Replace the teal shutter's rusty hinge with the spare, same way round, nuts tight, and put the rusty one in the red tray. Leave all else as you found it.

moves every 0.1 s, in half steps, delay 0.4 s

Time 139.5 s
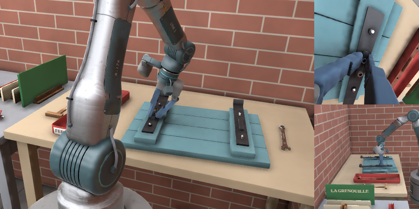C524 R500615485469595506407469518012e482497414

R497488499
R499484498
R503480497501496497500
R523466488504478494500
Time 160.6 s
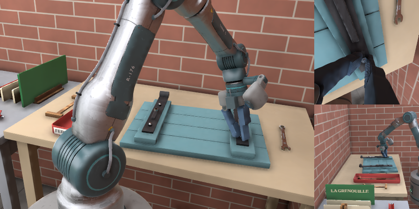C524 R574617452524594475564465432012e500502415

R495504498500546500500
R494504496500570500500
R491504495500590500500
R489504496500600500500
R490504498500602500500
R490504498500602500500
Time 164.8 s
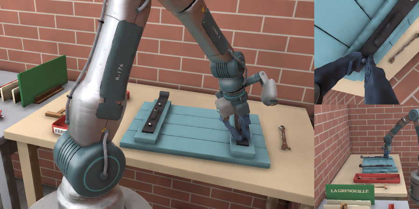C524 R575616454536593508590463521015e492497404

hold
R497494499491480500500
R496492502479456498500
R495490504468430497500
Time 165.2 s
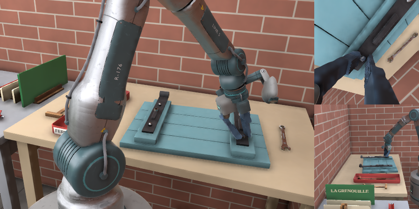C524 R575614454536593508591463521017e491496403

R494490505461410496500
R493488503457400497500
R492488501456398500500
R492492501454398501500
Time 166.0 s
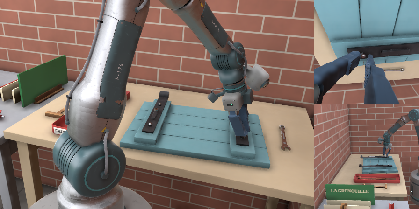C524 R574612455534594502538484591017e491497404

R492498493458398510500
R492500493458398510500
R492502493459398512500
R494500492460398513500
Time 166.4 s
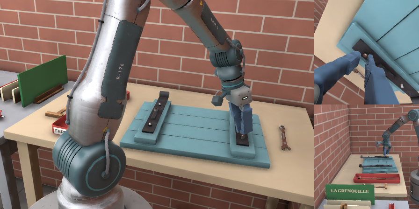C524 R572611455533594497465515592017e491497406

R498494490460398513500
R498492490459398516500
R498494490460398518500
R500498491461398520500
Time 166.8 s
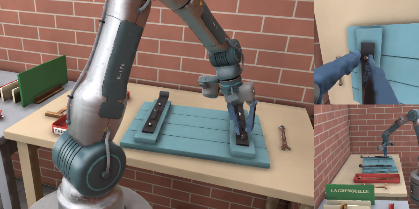C524 R571612454531595491412532536017e492497407

R503498492461398520500
R504498494461398522500
R504500494462398523500
R505502496465398524500
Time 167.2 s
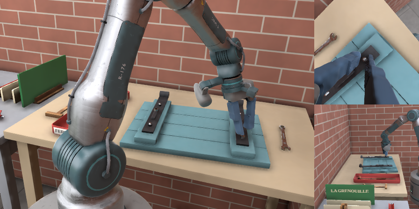C524 R571611452529595486412521458017e493498408

R505504496465398524500
R506506499464398527500
R505506502466402526500
R503506501472420521500
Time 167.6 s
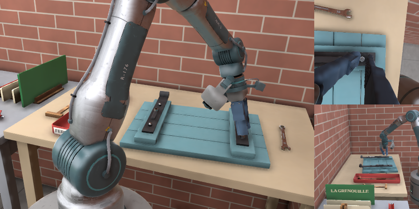C524 R572612451527594480465491407017e495499410

R500504500479442516500
R500504500489470509500
R498508501497490503500
R497510499
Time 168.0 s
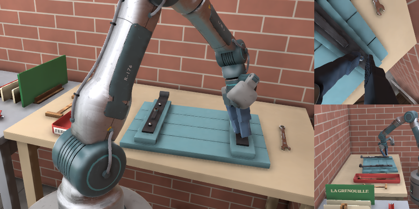C524 R574613451525594475540467414017e498501413

R496508500500500500493
R496506500
R497508499
R499506498
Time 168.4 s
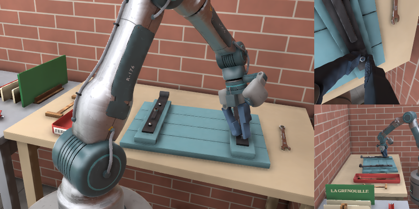C524 R574615452525593473564463432017e499502415

hold
hold
hold
R499506498
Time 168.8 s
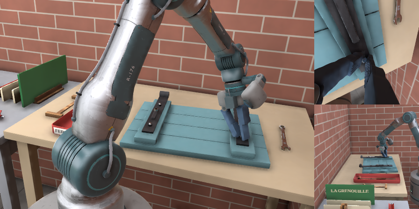C524 R574616452525593473564463432011e500502416

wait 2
R497506497500522500500
R496506495500546500500
R493506494500572500500
R491506495500592500500
R489506496500602500500
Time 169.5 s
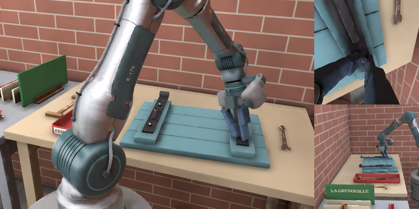C524 R574617452525593473564463432011e500503416

R490506498500602500500
R490506498500602500500
R491506500500604500500
R492506501500604500500
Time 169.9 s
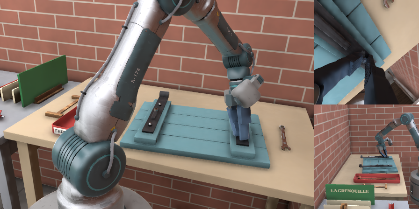C524 R573617451510593464526463411011e506507420

R492506501500602500500
R493506503500602500500
R493506503500604500500
R494506505500604500500
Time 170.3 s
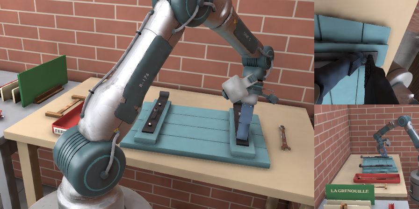C524 R571617452483593467459463417011e515512422

R495506504501602502500
R496506506501602502500
R498506505500604500500
R498506505500604500500
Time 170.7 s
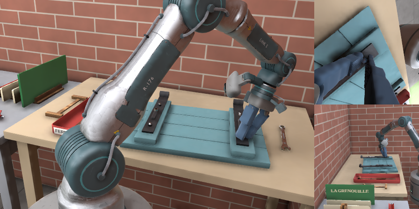C524 R570617453465593487413463467011e520513417

R500506504500602500500
R502506504501602502500
R501506502501602502500
R501506502501604502500
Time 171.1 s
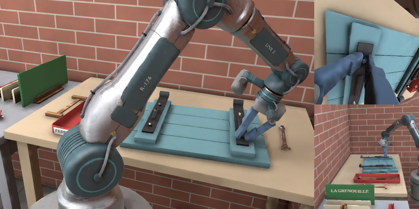C524 R570617454465592514414462534011e518510409

R502508499499604503500
R501508497499600503500
R499508498501594502500
R498508496500584500500
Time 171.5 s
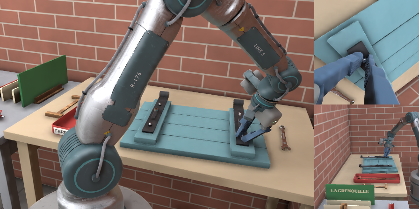C524 R572617456484592535459462583011e510503403

R497508497500574500500
R497508497501562502500
R497508497501556502500
R497508497501550502500
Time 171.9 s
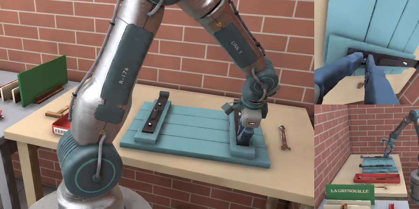C524 R574616456510592537524461589011e499498400

R497508497501546502500
R496508495500544500500
R496508495500544500500
R497508497501544502500
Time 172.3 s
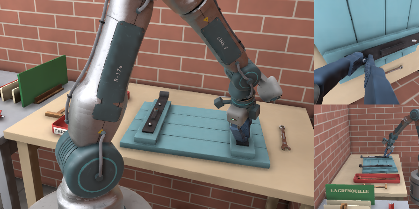C524 R574616455526592529561461569011e493496400

R497508497501544502500
R497508497500536500500
R497506497500528500506
R497502499501516502500
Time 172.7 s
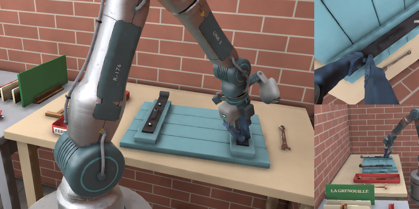C524 R575616454535592519580460546011e491496401

R497496499
R498488501502502499500
R500482500
R500484500
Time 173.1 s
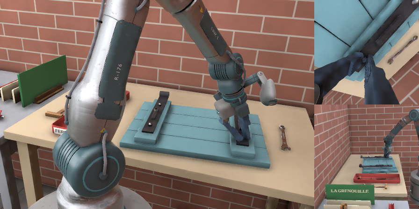C524 R575616454538592509589461524011e491497403

hold
hold
hold
hold
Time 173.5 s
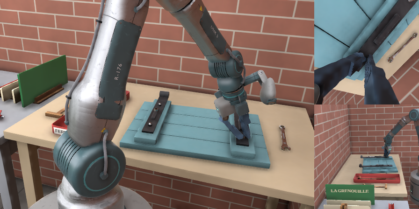C524 R575615454538592509590461521009e490496403

R497496499490482502500
R496494502479460503500
R495492504469436503500
R493490503461418506500
R493488503458408510500
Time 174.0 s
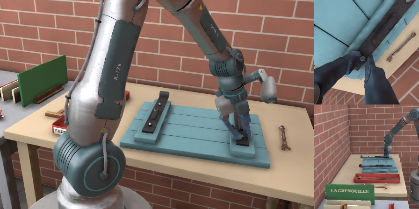C524 R575614454538592509589461522017e490496403

R493488503459404512500
R490492502460402513500
R489496500461402515500
R490498498464400518500
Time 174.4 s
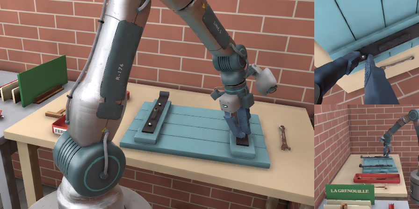C524 R574613455532595503567475570017e492497404

R490500498468400521500
R489500496471400524500
R489500494472400526500
R490498493475398527500
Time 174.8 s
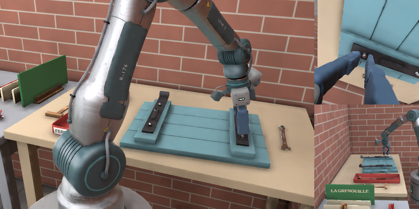C524 R573612456523597494503506600017e494498408

R492496493475398528500
R494494492479400531500
R496496491481400535500
R495496489483400536500
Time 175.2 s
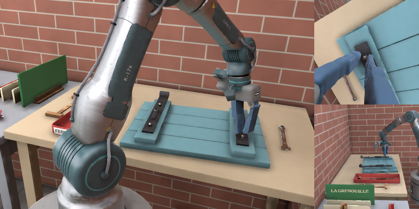C524 R571612455514598486434520572017e498500411

R496498491486402537500
R499500492489402540500
R500506491491402543500
R503506492492402545500
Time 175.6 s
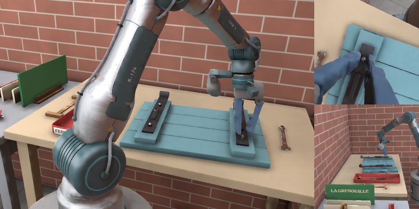C524 R570612453505597477400506505017e502503414

R503506492495406544500
R502504495497424538500
R500504496500444529500
R499506498500470515500
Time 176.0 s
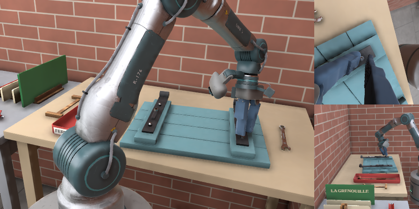C524 R571613452495595469425476439017e507506418

R497508499500490504500
R498508501
R499508503499500498494
R500508500
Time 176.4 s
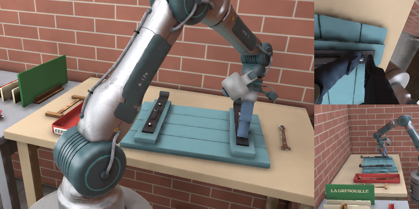C524 R571614451488592463472461412017e512510421

R500510500
hold
hold
hold
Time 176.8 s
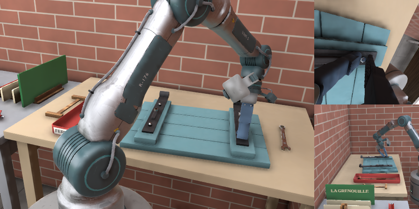C524 R572616451489592463474461412015e513511422

hold
R497506497500522500500
R495506498500546500500
R493506499498572501500
R492506501498592501500
R493506503498602501500
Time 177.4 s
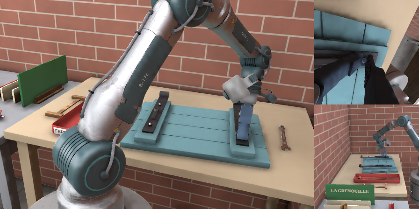C524 R572617452489592463474461412011e513512423

R493506503498604501500
R495506504498604501500
R495506504500602500500
R497506503500602500500
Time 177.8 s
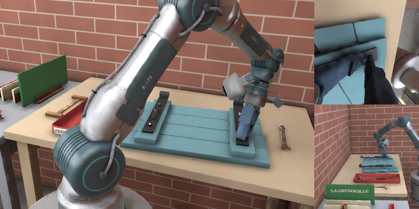C524 R571617452473592472436461433011e518514421

R497506503498602501500
R499506503498602501500
R499506503500604500500
R501508502501604502500
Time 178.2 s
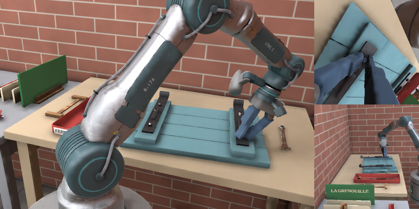C524 R570617454461592498408461494010e521513414

R501508502499602503500
R500508500499602503500
R500508500498604501500
R501508497498602501500
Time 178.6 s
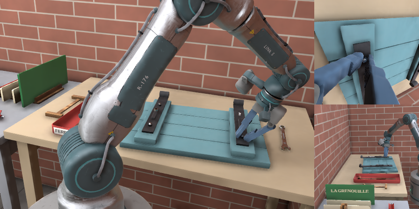C524 R571617455470592526428460557010e516507406

R499508498499598503500
R498508496501588502500
R498508496501576502500
R497508497499566503500
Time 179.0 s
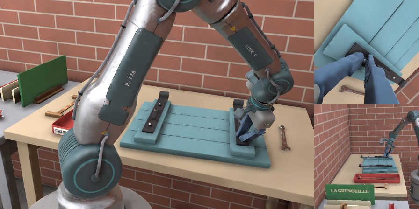C524 R573617456495592540486460591010e505501401

R497508497499558503500
R497508497501550502500
R497508497501546502500
R497508497501544502500
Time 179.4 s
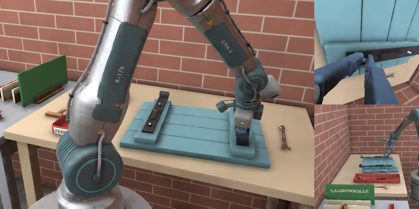C524 R574616455520591535543459581010e495497399

R497508497501542502500
R496508495500542500500
R496508495500542500500
R496508495500546500500
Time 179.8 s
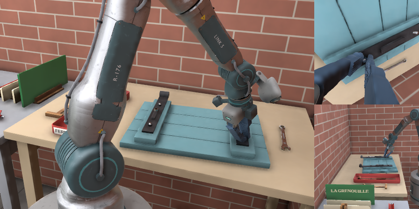C524 R575616455531592525570460559010e492496400

R496508495501548502500
R497508497503544501500
R497506497502536499507
R497502499500520500500
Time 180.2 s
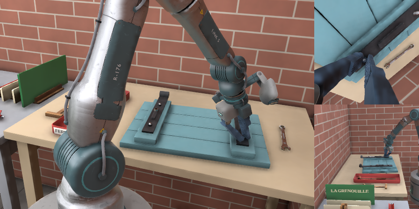C524 R575616454537592515584460535010e491496402

R497498499
R499492498
R497488499
R497488499
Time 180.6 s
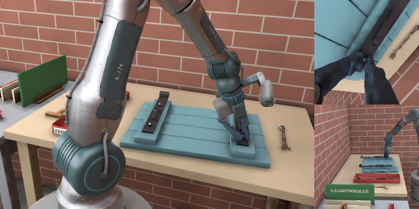C524 R575616454540591504591459508010e491497405

hold
hold
hold
R497496499495486504500
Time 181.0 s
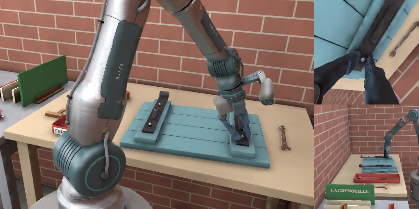C524 R575615454540592502592460506017e491497405

R498496501488470508500
R497494503480450513500
R495494504475434518500
R494492505476424520500
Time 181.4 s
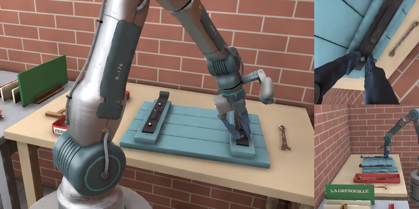C524 R575614454540592502592460506017e491497405

R494490505479418521500
R493490503479412522500
R492494501482410523500
R490500502486406524500
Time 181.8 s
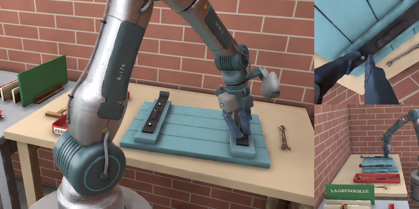C524 R575614455529596501584474547017e493497405

R488500503491404524500
R488498499496402526500
R488496499501400526500
R489496496505398526500
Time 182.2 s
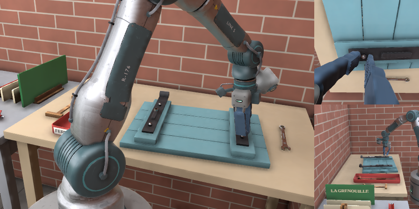C524 R574613455512599500541495591017e498499407

R489496496510398526500
R491498495514396527500
R490502493519396529500
R492504493524398529500
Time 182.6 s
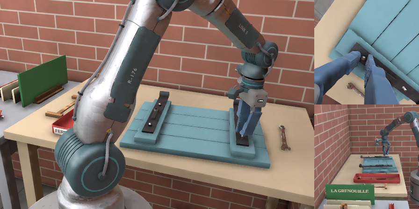C524 R572613456494600499470499595017e504502410

R494506492528402529500
R495504494526420523500
R498502495522442519500
R497502497512468517500
